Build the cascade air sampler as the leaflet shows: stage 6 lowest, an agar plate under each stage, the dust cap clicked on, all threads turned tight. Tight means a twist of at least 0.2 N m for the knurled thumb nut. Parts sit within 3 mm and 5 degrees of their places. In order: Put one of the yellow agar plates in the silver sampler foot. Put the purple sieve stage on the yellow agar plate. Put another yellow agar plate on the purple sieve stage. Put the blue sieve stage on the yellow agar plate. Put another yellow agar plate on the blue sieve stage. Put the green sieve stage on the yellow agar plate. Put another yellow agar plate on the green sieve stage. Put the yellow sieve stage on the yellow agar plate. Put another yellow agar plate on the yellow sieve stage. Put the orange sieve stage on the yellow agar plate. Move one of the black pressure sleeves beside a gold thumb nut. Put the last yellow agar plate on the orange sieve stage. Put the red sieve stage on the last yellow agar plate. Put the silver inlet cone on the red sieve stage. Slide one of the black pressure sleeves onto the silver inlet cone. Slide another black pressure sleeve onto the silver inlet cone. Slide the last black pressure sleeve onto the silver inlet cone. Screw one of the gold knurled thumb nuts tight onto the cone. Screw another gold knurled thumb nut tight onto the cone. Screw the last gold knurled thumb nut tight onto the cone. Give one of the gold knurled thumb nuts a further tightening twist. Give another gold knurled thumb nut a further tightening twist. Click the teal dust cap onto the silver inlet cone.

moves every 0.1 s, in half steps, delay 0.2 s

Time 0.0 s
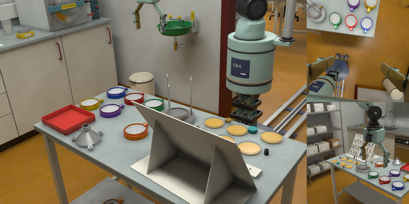C526 R487610713500600500425500566176e570444730

hold
R505504490
R512510474500504500492
R527520447500506500500
R541532418500510500494
R553540396500512500500
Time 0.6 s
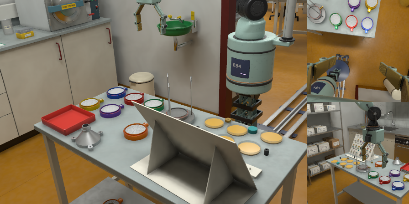C526 R488611711500600500425500567168e570444729

R555542387500512500494
R559542385497512499500
R558542384496514500495
R559544385496514500500
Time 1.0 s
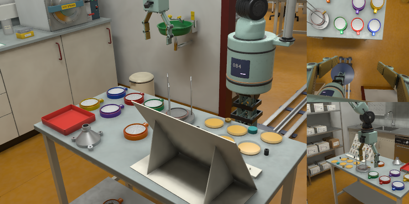C526 R498619688500600502432498573156e570445718

R559544385496512500494
R556542384495512498500
R556542384495514498494
R556542384495514498500
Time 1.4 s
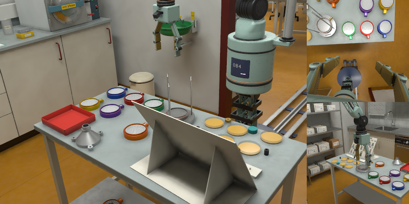C526 R510628665499600503439497579144e570449703

R559544385493512498494
R557544386493512498500
R559544385495512498494
R558544384495514498500
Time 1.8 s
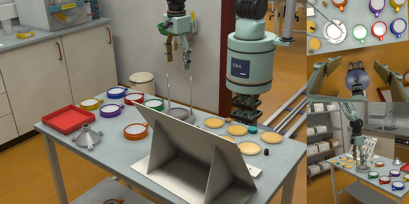C526 R522637642499600502447497585132e571454686

R556544384495514498494
R556544384495512498500
R558542384495512498494
R558544384493512498500
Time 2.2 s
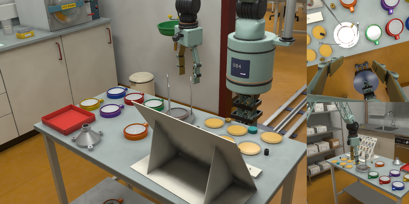C526 R533646618499600503456497590119e574462668

R558544384494514500495
R556544384496514500500
R556544384495514498496
R550548395493512498500
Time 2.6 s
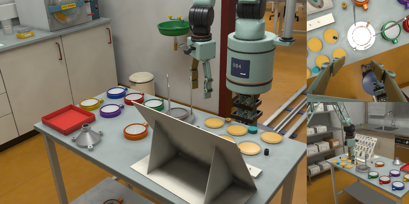C526 R545655595499600503465497594108e579471651

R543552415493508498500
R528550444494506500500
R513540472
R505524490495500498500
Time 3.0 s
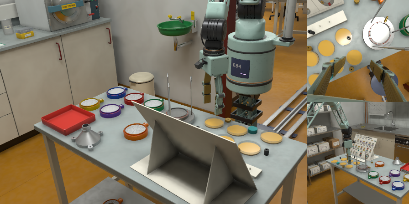C526 R555665575500600502472498596104e584483635

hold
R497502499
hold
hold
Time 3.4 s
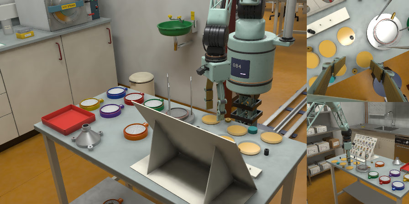C526 R556670573500600501473499596104e584487631

hold
R499500503
R496500517500504500500
R491502531500508500500
R486510548500512500500
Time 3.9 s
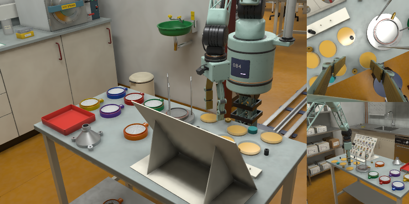C526 R556670573500600500473500596104e583487632

R485520555500512500500
R488530541500508500500
R496534517
R500532500
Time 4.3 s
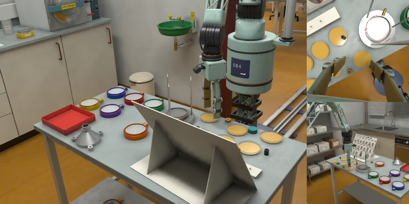C526 R553672582500600500480500598104e580485635

R499524498503500501477
R499512498
hold
hold
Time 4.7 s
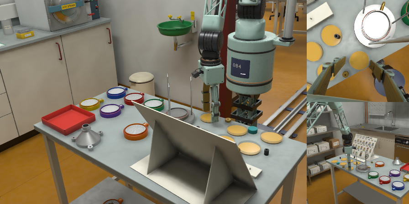C526 R553678584500600500481500598104e578489632

hold
hold
hold
hold
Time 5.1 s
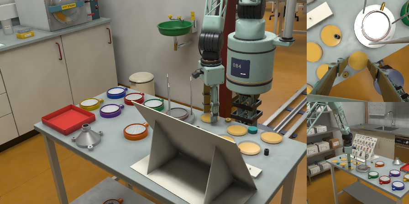C526 R553678584500600501482499598081e578489632

R501504502497500499523
hold
hold
R500506500498500501500
hold
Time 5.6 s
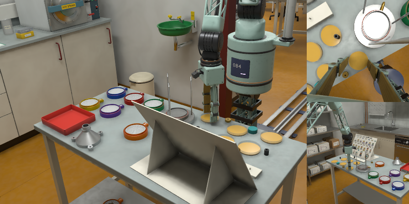C526 R553678584500600501482499598081e578489632

hold
hold
hold
R500490500
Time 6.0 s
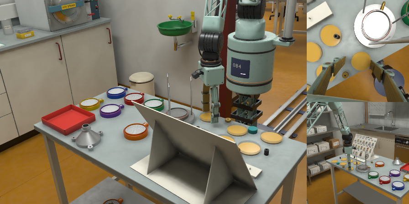C526 R553678584500600501482499598104e578489632

R500478500
R500460500
R500454500
R500462500
R499476498
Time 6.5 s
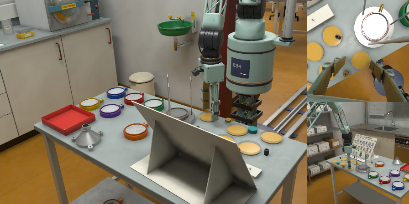C526 R553675584500600500481500598104e579486634

R500490500
hold
hold
hold
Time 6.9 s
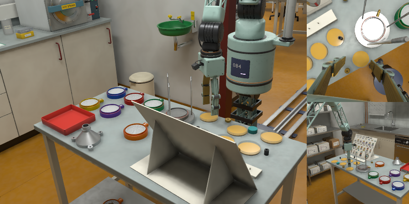C526 R553668584500600500482500598104e581482637

R497504510
R496510519
R495526521
R497540514
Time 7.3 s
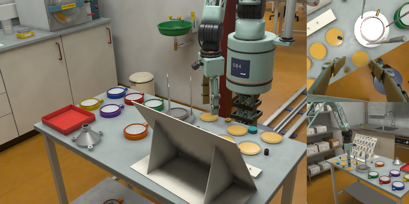C526 R552669585500600500481500598104e581482637

R498542507
R501530502
R500520500
R500518500500500500477
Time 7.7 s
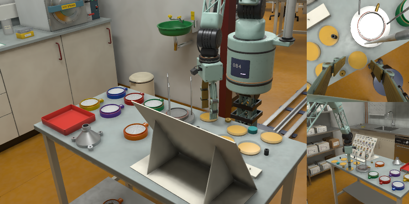C526 R552676588500600500482500598104e578486635

R500510500
hold
hold
hold
